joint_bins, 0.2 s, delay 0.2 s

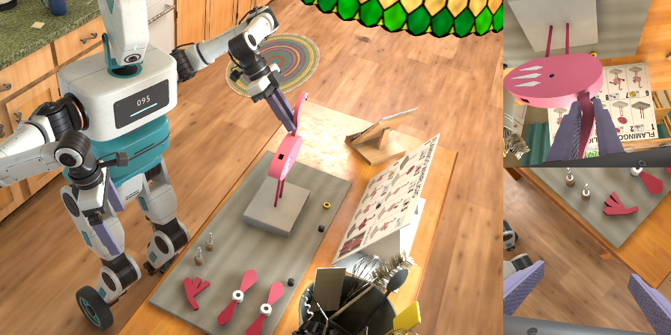R joints 107 67 -75 100 -73 104 -11, 444 -325 199, 17 20 -97, 76 -65 0, 128. L joints 134 38 -101 102 -94 91 -102, 544 211 302, 64 20 -74, -31 95 -2, 19. Torso joints 342. Base. Camera 1179 -774 1148, -46 60 -66, 74 67 9

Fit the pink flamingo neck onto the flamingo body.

128 128 128 128 128 128 128 255 128 128 128 128 128 128 128 81 128 128 128 128
